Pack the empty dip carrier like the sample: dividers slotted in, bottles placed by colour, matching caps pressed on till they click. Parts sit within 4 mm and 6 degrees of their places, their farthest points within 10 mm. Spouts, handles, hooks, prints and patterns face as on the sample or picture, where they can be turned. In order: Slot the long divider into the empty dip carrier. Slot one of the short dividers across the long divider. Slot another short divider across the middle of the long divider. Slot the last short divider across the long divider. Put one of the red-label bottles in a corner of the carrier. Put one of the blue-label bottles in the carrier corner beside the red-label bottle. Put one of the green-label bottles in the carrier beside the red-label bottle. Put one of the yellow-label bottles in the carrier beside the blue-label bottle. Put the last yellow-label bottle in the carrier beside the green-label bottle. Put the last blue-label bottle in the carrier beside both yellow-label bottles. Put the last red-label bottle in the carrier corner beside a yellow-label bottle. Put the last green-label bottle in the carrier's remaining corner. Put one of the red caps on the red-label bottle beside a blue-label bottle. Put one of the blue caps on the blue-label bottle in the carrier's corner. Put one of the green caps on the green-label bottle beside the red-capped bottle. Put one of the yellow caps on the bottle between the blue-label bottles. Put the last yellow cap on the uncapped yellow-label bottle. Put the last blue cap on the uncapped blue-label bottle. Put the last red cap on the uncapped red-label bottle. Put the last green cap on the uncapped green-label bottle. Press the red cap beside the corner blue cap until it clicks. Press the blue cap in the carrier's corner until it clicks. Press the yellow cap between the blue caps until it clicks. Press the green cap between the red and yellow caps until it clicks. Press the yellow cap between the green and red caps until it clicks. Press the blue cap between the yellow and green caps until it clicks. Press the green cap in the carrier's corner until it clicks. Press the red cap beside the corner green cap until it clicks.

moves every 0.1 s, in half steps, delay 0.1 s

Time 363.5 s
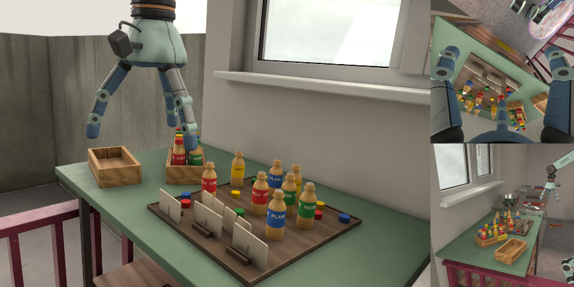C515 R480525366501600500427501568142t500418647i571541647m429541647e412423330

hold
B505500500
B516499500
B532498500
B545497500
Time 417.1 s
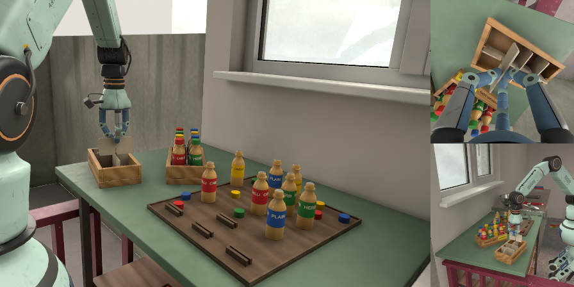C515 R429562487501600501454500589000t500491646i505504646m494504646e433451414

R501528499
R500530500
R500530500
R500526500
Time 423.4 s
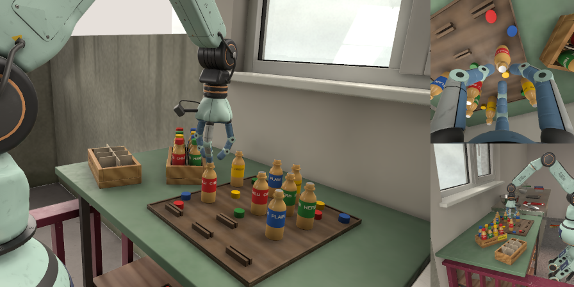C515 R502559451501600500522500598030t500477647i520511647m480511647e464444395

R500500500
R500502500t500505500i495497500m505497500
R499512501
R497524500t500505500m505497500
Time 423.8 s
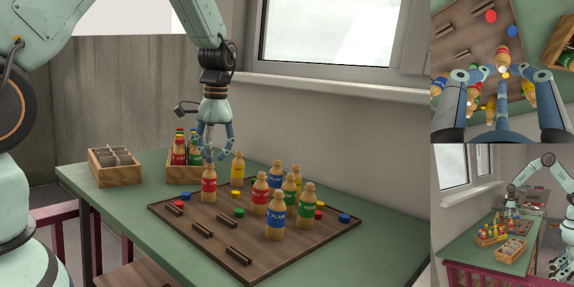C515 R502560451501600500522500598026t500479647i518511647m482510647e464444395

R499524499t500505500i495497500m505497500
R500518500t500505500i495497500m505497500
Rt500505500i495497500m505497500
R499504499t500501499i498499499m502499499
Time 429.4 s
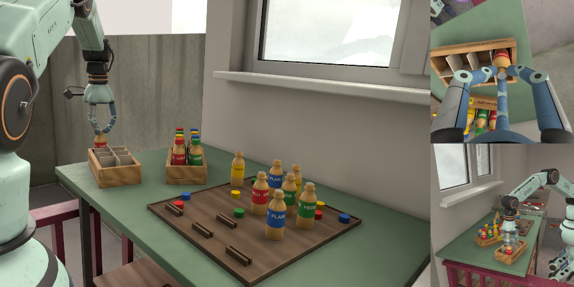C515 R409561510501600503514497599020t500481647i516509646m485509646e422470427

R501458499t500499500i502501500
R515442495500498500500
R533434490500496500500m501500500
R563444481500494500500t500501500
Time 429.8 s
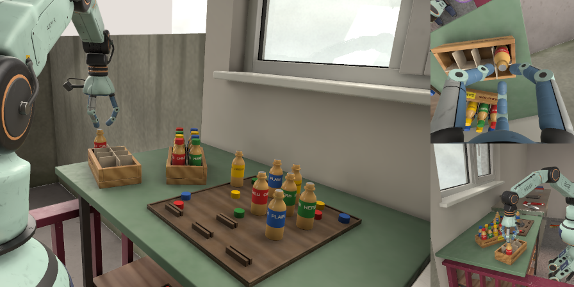C515 R410552510501600503513497599031t500476646i520511646m479512646e423466425

R588460474500490500500
R603478468499488499500
R604492467499488499500
R607500467499490499500
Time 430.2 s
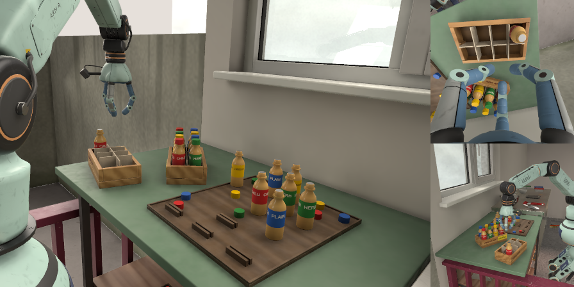C515 R428543504500600503507497600030t500477646i520511646m480512646e432457419

R607502467499490499500
R607502467499488499500
R607502467499488499500
R607502467499488499500
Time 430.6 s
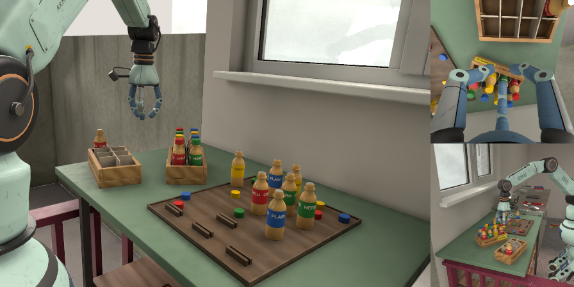C515 R451543497501600502498498600030t500477646i520511646m480512646e442452414

R607502467499488499500
R607502467499488499500
R606502468500488500500
R606502468500490500500
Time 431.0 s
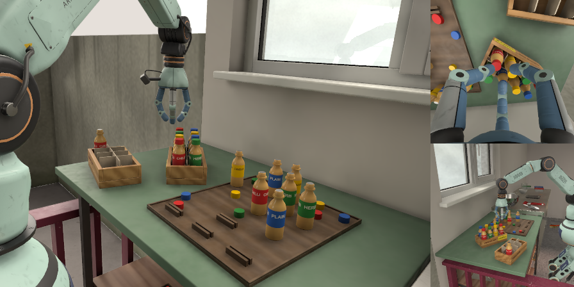C515 R474544489501600502489498599030t500477646i520511646m480512646e451451410

R607502467499490499500
R607502467499488499500
R606502468499488499500
R607504467499488499500
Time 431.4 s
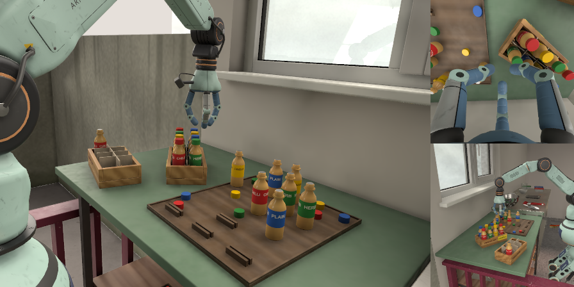C515 R497544482500600501480499598030t500477646i520511646m480512646e461453407

R607504467499488499500
R606502468500490497500
R607504467500490497500
R606510468500488500500
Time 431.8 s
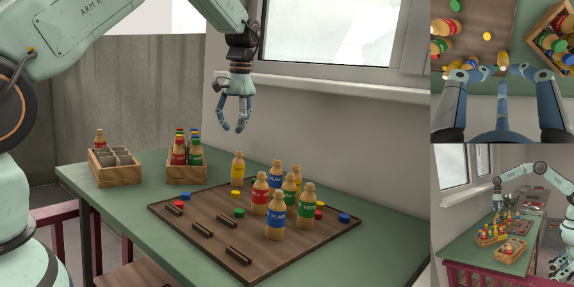C515 R521545474501600500472500596030t500477646i520511646m480512646e472459406

R603518468500488500500
R589536472499490499500
R574552477500492497500
R545558486
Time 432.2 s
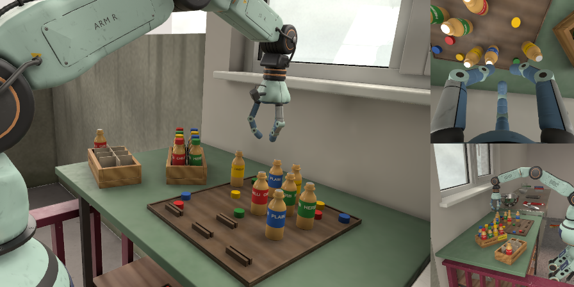C515 R543549467500600500464500593030t500477646i520511646m480512646e484469406

R519552493
R504530498
hold
R500500500500500500500
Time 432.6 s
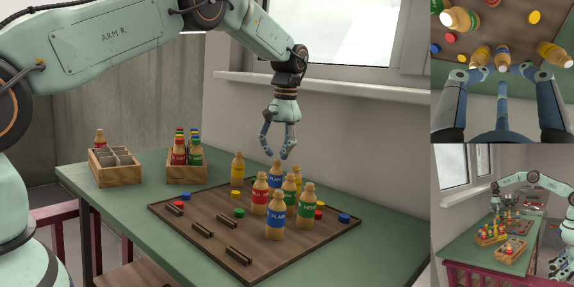C515 R549559465501600500462500592030t500477646i520511646m480512646e488476406

hold
hold
R499512501t500505500i497498500m504498500
R497524500500498500500
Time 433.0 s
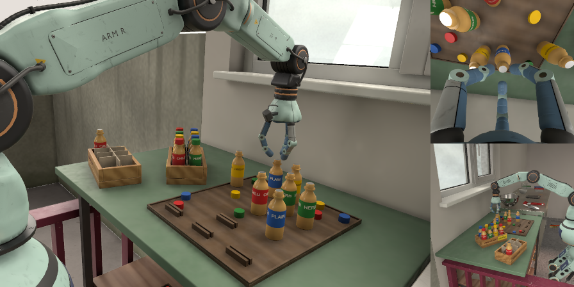C515 R549559465501600500462500592030t500477646i520511646m480512646e488476406

R499526499i497498500m504498500
R500518500t500505500i496498500m504497500
R500510500t500505500m504497500
Rt500502500i496498500m504497500
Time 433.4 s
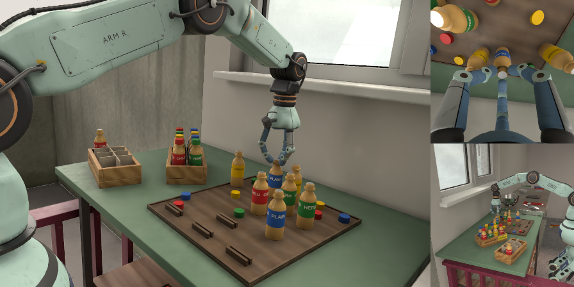C515 R549564465501600500461500592021t500482646i517509646m484509646e488477407

Rt500498500i501501500m504498500
Rt500501500i500499500m501500500
Rt500507497i493496496m507496496
hold
hold
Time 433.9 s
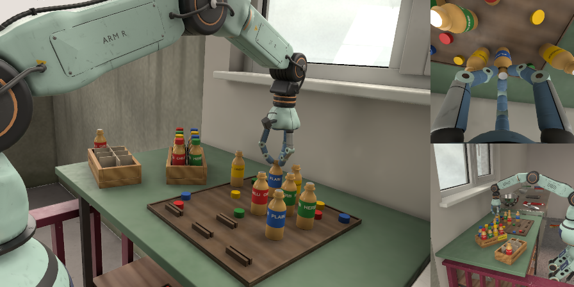C515 R549564465501600500461500592015t500485646i516509646m488507646e488477407

R500498500
R500480500t500507497i493495497
R501454501m507496497
R499424501t500508496i491494496m508496496
R495404503500502500500t500509496i490493495m509495495
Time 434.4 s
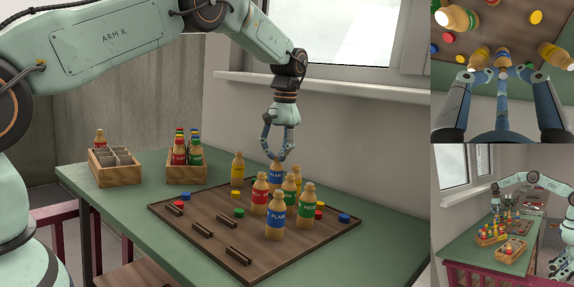C515 R549559465501600500461500592013t500486646i514509646m489506646e488476406

R482398508500504500500t500510495i489493494m510494494
R463406515499508501500t500511495i488492494m511494494
R438424525499512501500i487491493m512493493
R420444530500514500500t500512494i486491492m513493492
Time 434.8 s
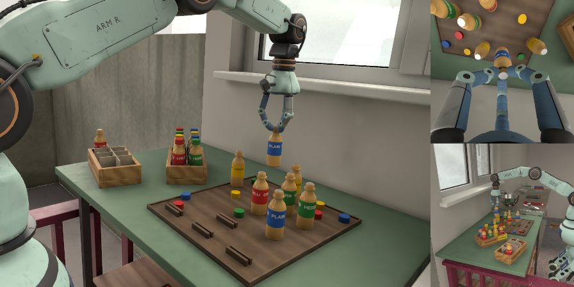C515 R544539467501600500464500593013t500486646i514508646m489506646e484468405

R407466535500516500500t500513493i485490491m514492491
R402482538500518500500t500514493i484490491m515492491
R402492538499520501500t500510495i489492494m510494494
R399492538500520503500
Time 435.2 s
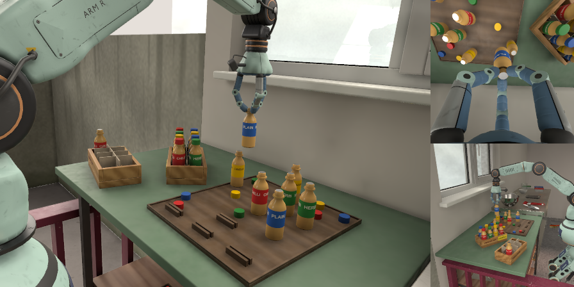C515 R525530475502600500476500597012t500486646i514508646m489506646e473458405

R399494538501518501500
R399494538500518500500i487491493m511493493
R400494540499518501500
R400496540500520503500i488492494m510494494
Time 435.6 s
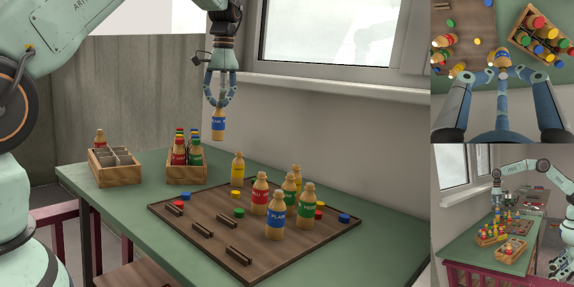C515 R503529483501600500490500600012t500486646i514508646m489506646e463454407

R399496538501520501500
R399494538500518500500
R399494538500518500500
R400496540500518500500
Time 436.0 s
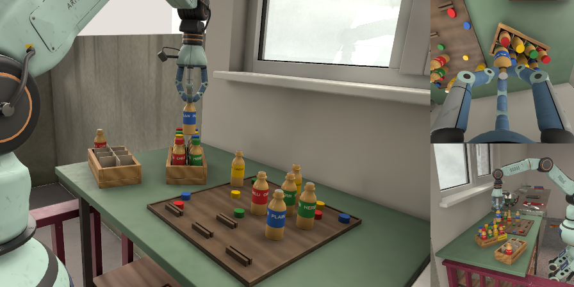C515 R481528492501600500505500600012t500486646i514508646m489506646e454453411

R400494540501520501500
R402494538501520501500
R399494538500518500500
R399496538499518501500
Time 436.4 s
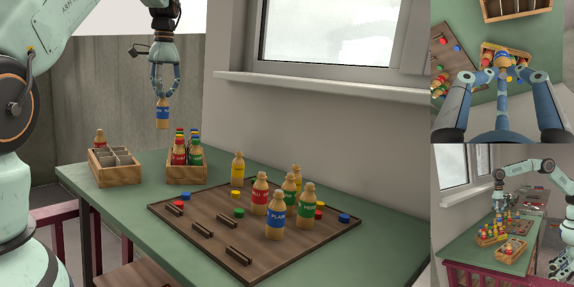C515 R460526501501600501519499598012t500486646i514508646m489506646e444455415

R400498540500518503500
R400502540501518501500
R403514537500518500500i488491493m511494494
R408532534500518500500
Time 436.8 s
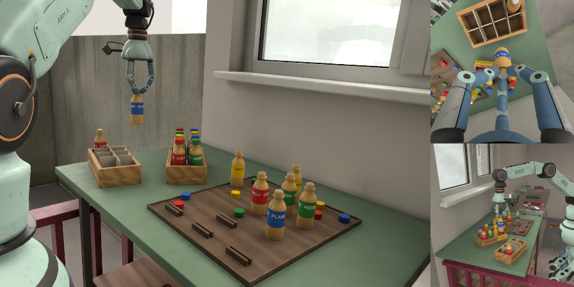C515 R438526509501600500533500595012t500486646i514508646m489506646e435462423

R427558528501514501500t500511494i487490492m512493493
R450572520501510501500
R474568511t500512494i486490491m513493492
R490554505t501514493i484489490m515492491
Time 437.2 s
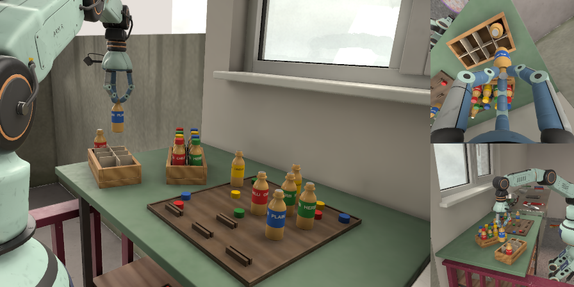C515 R422537516501600500543500590012t500486646i514508646m489506646e427472429

R499530499i483489489m515491490
R501510499
hold
hold
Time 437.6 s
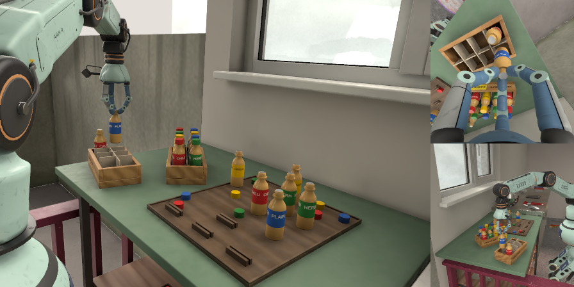C515 R420545516500600500543500590012t500486646i514508646m489506645e426474430

R500506500503502500500t501511494i487491492m512494493
R500514497504504501500t501510495i489492493m510495494
R501528496t501510495
R501544499500502500500t501510495
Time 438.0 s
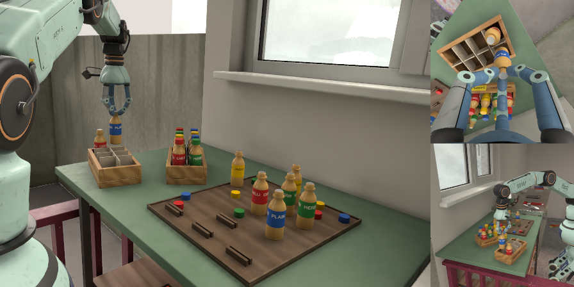C515 R420546516500600502544498590012t500486646i514508646m489506645e427472429

R500554500
R500556500
R500542500
R500528500
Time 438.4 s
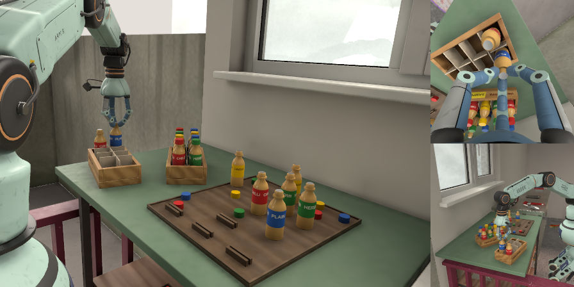C515 R420557516500600502545498589012t500486646i515508645m489506645e427475430

R500514500
hold
hold
R500502500t500505498i494496497m505497498
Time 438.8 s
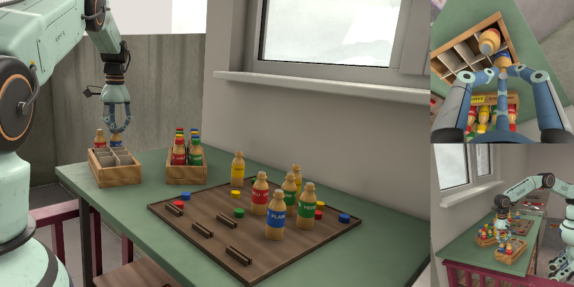C515 R420561516500600502545498589012t500486646i515508645m489506645e427476431

Rt500499500i499500500m500499500
Rt500498500i502501500m498501500
Rt500496500i504502500m496502500
R500500500t500493500i506503500m493504500
R500492500t500492501i506504501m492505501
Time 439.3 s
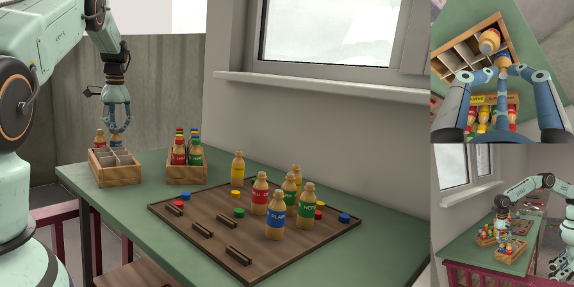C515 R420561516500600502545498589017t500484646i517509646m487507645e427476431

R500476500t500494500i502502501m495503501
R501460499t500498500i499500501m497502501
R511444494500496500500
R527436484500494500500
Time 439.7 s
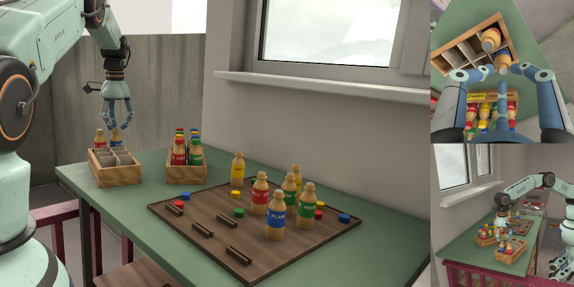C515 R421556516500600502545498589030t500477646i521512647m481511646e427474430

R553442470500488500500
R575458457500484500500
R588476450499480499500
R592490445499480499500
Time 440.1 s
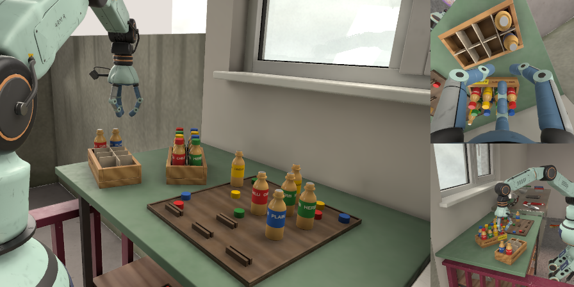C515 R431544510500600503537498593029t500477646i520511647m480511647e433463423

R592498445499480499500
R595500445499478499500
R595502445499478499500
R593502446499480499500
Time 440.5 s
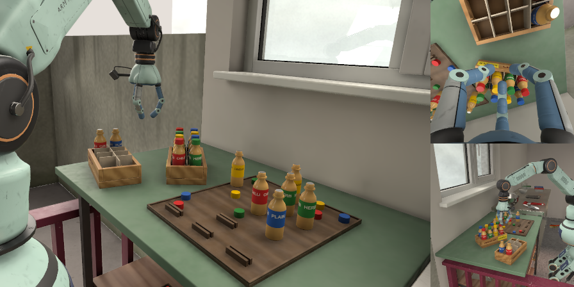C515 R451543498501600502522498598029t500477646i520511647m480511647e442453415

R593502446499480499500
R595500445500480500500
R595500445500480500500
R595502445499478499500
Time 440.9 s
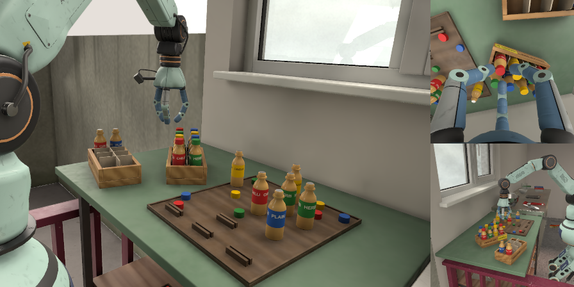C515 R471543486500600502507498600029t500477646i520511647m480511647e450448407

R593502446499478499500
R593502446499480499500
R593500446499480499500
R593502446499478499500
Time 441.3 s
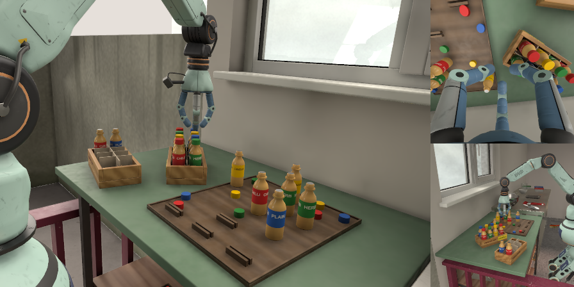C515 R495544472500600502489499599029t500477646i519511647m480511647e460446400

R593502446499478499500
R593502446499480499500
R593502446499480499500
R595502445499480499500
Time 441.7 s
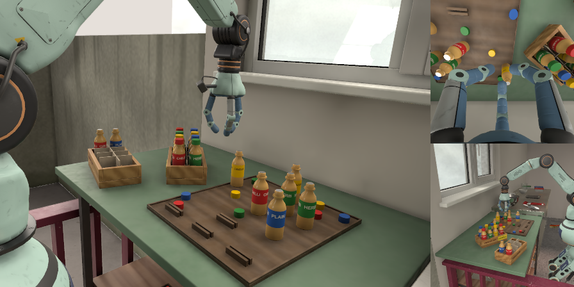C515 R512544461500600501475499597029t500477646i519511647m480511647e466446397

R595502445499478499500
R593504446500478500500
R590510447500480500500
R590520447500480497500
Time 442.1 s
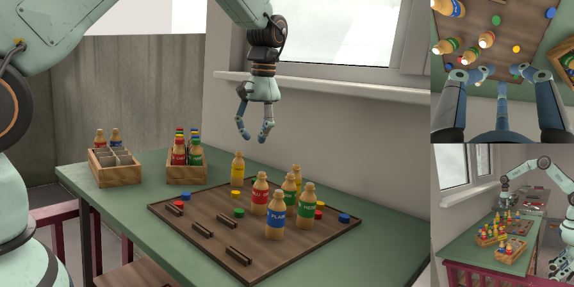C515 R533545449500600501460499591029t500477646i519511647m480511647e475449393

R578536454500482497500
R563552462499486499500
R538556478499492499500
R515550492
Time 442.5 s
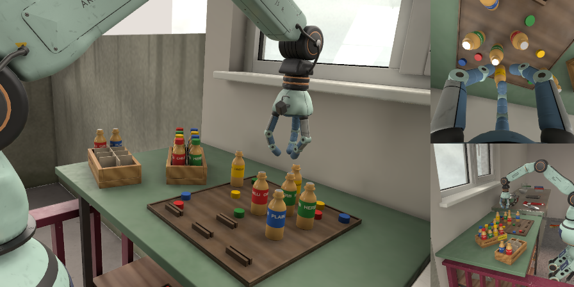C515 R551554438500600500447500585029t500477646i519511647m480511647e487458392

R504528498
hold
R500500500
hold
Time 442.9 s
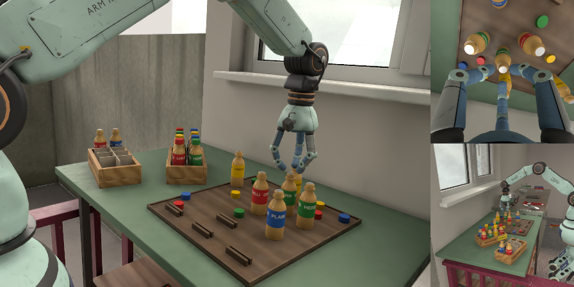C515 R552559438501600500447501585029t500477646i519511647m480511647e488460392

R499502501t500504500i495497500m504498500
R499514501500498500500
R499526501t500504500i495497500m504497500
R499526501t500504500i495497500m504497500
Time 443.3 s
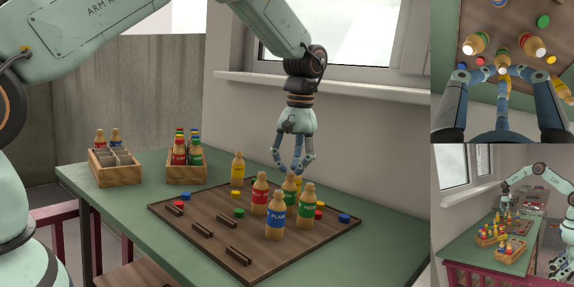C515 R552561438501600500446501584022t500480646i516509647m483510647e488460393

R499518501t500504500i495497500m504497500
R500510500t500504500i495497500m505498500
Rt500499500i498499499m501500500
Rt500505497i492495495m508496496
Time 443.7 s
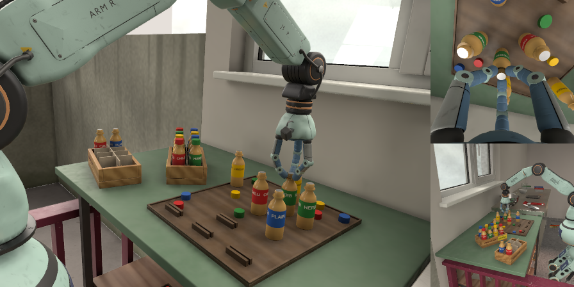C515 R552564438501600500446501584015t500483647i513507648m486508647e489462393

hold
Rm507496496
Rt500506498m506496497
Rt500507497i492496496m507496496
R500500500t500508497i491495496m508495496
R500482500t500509496i490494495m509494495
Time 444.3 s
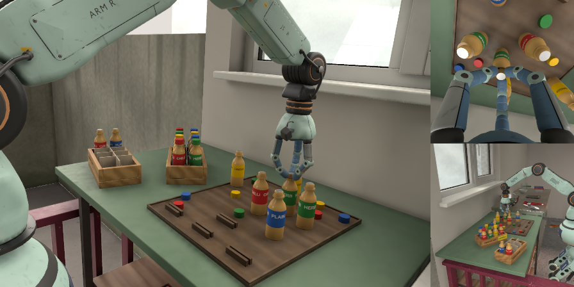C515 R552564438501600500446500584013t500483646i511506646m488507646e489462393

R500456500i489493494m510494494
R501426501501500499500t500510495i488492493m511493493
R496406502
R482402508500502500500
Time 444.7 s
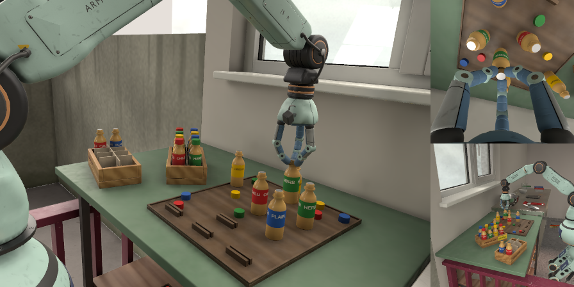C515 R552552439501600500446500584013t500484646i511506646m488507646e486458392

R465406515499504501500t500512495i486491492m513492493
R443424525499506501500t500513493i485490490m515491491
R424446534501508501500t500514493i483489489m516490490
R410468541501508501500t500515493m517490490
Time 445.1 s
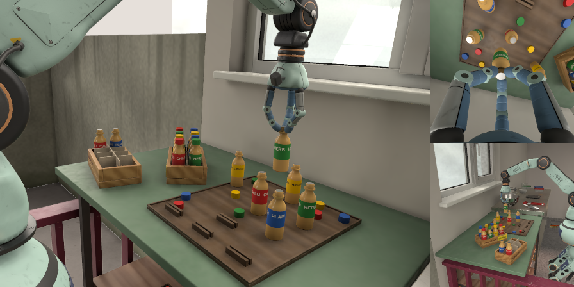C515 R542534443501600500449500586012t500484646i511506646m487507646e479449389

R405486541499508501500
R403494542499510501500t500512494i486490491m514491491
R403498542500510500500t500514493i484489490m516490490
R403500542500510500500t500512494i486490491m514491491
